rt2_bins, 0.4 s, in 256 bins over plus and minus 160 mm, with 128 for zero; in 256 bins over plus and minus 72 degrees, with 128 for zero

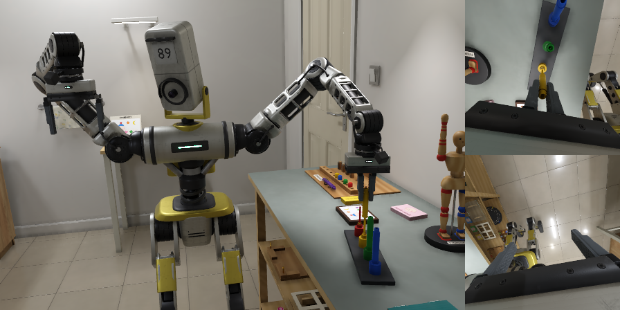R 282 -289 398, 0 0 -100, 0 -100 0, 110. L 364 470 164, 0 0 -100, -26 -97 0, 15. Base. Camera 1336 -9 559, -96 11 -24, 13 99 -5

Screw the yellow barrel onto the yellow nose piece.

0 128 128 128 128 128 128 0 128 128 98 128 128 128 243 128 128 128
